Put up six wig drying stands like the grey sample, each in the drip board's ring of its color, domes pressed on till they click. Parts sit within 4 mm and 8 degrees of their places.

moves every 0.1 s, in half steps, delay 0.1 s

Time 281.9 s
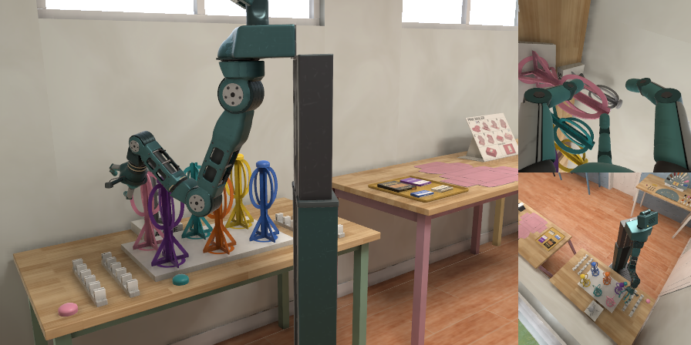C513 R377598654450540577488409540072t500455652i539522653m462522653e454598599

R503560432521450461500
R508560437518448462500
R516562442516448462500
R521560445514448462500
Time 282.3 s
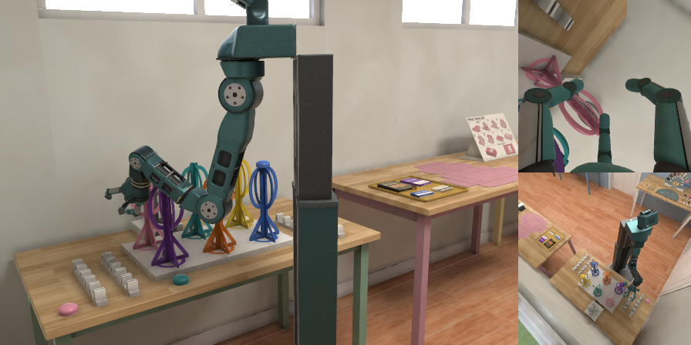C513 R378610640436546561453413516072t500455652i539522653m462522653e463601594

R526560450512446461500
R534562453512446461500
R540562456510446461500
R545560459508448461500
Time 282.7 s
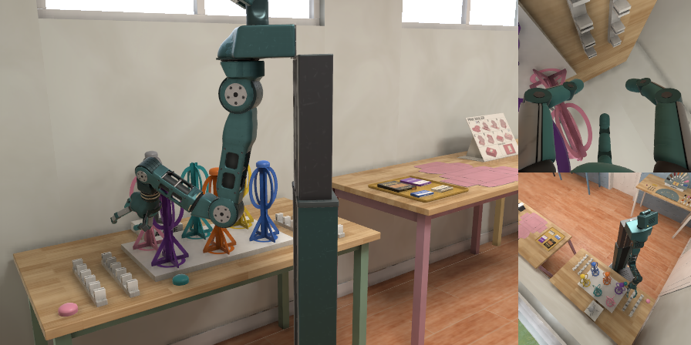C513 R385624630431560540430430486072t500455652i539522653m462522653e472603591

R550560464507448459500
R556562467507448459500
R559560471507450457500
R563558476505452454500
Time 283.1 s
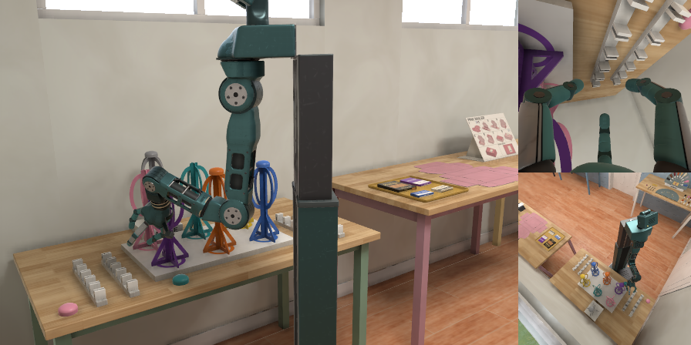C513 R396637622440578519424453455072t500455652i539522653m462522653e479603590

R564556480503452454500
R567554485504452452500
R569550489504452452500
R568544493502454452500
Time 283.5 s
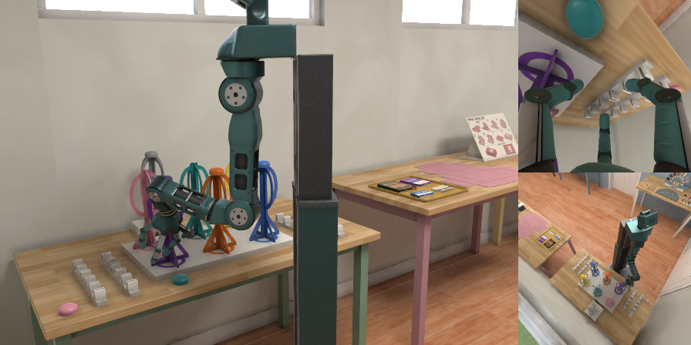C513 R411648619465594505433479429072t500455652i539522653m462522653e482604589

R565540496501458454500
R559534499501462458500
R546530501502470466500
R532524501500480476500
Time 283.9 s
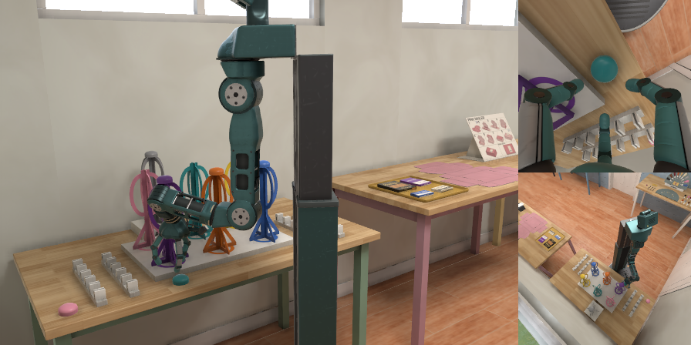C513 R424656618494600500451497413072t500455652i539522653m462522653e483604589

R520516501500488486500
R510508502499494494500
hold
R500500500500500500500
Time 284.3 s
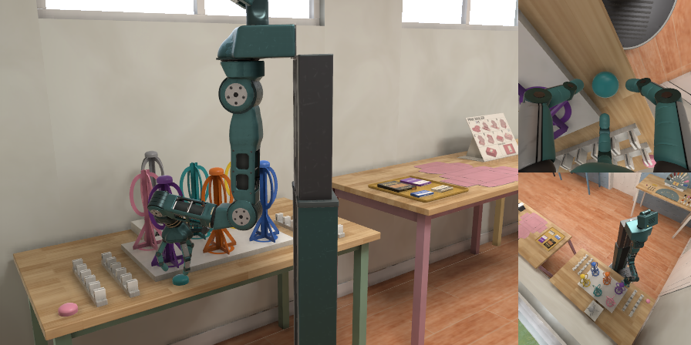C513 R427658618501600500456500410072t500455652i539522653m462522653e483604589

hold
R498512498t500505500i495497500m505497500
R498540498t500510500i491495500m510494500
R500556498t500512500i489494500m511494500
R500548498t500512500i489494500m511494500
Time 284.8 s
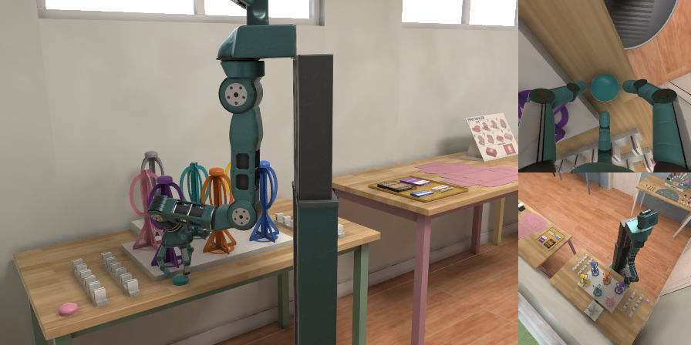C513 R427665618501600500456500410054t500465652i531518653m470517653e483604589

R500528498t500512500i489494500m510494500
R500512498t500502500i497498499m503498499
Rt500508497i489494496m510494496
Rt500514494i482489491m517490491
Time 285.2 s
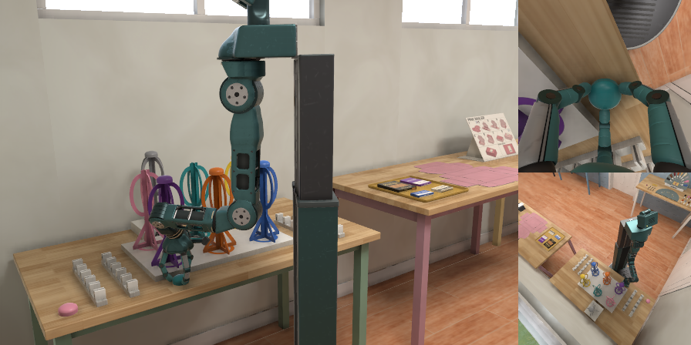C513 R427667618500600500456500410048t500468653i528516653m473516653e483604589

Rt500517494i479488491m520488491
Rt500516494
Ri480488492
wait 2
R500486500
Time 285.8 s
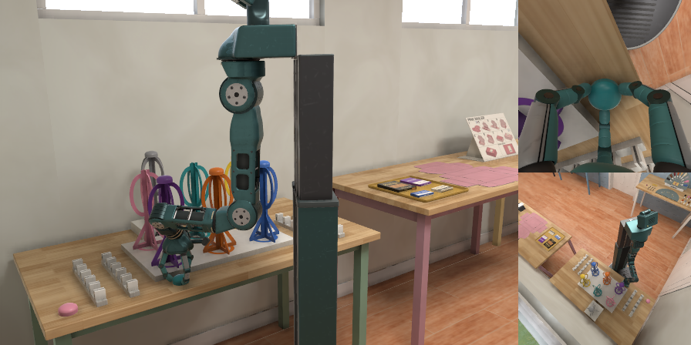C513 R427667618500600500456500410046t500468652i528516652m474515652e483604589

R496462499
R472446496502492500500
R443442489504484501500
R415442484504478499500
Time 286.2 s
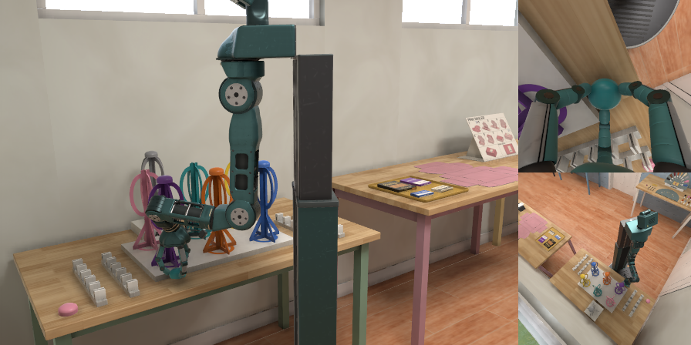C513 R421658617500600501461501408046t500468652i528516652m474515652e479604589

R397438483503476496500
R392432493503474496500
R394426503502476498500
R406418519504478499500
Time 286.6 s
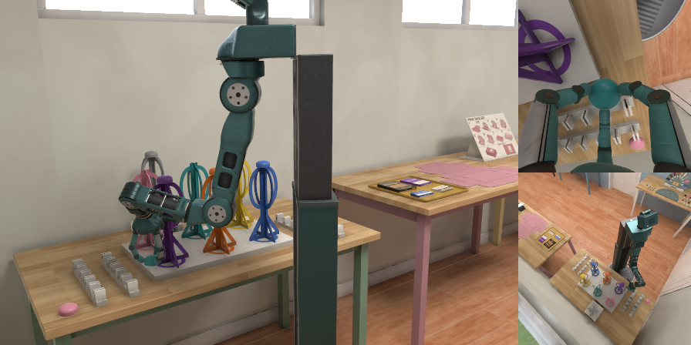C513 R400644615502600504477504403046t500468652i528516652m474515652e459600591

R416412531505480497500
R426406545507484497500
R436404555507486497500
R452404569504490499500
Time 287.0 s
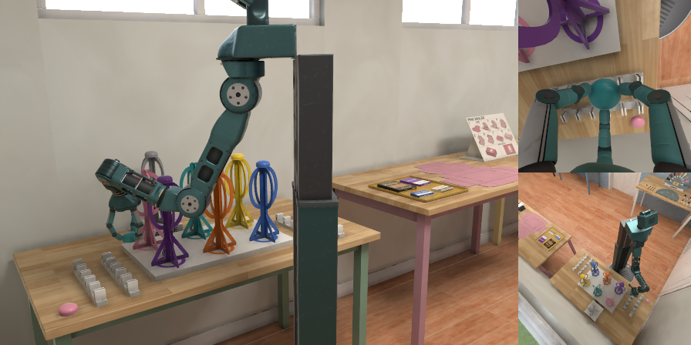C513 R384625624504600508490508401046t500468652i528516652m474515652e441593594

R469406578502494498500
R488412589502498500500
R503416596
R517420598504500503500
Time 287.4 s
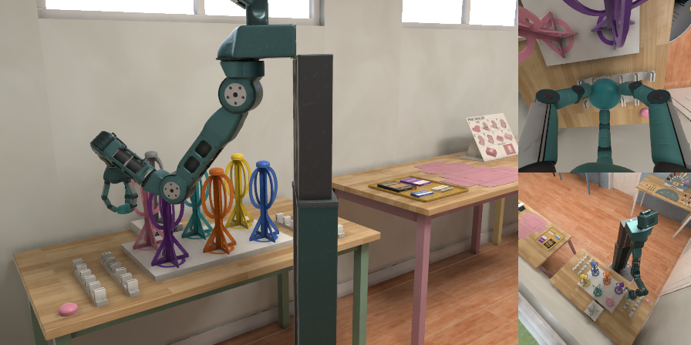C513 R381607642504600509492509401046t500468652i528516652m474515652e431585603

R527422598506502503500i481487492
R539426596506504503500i481487492
R547430597503504505500i481487492
R557442598501508504500i481487492
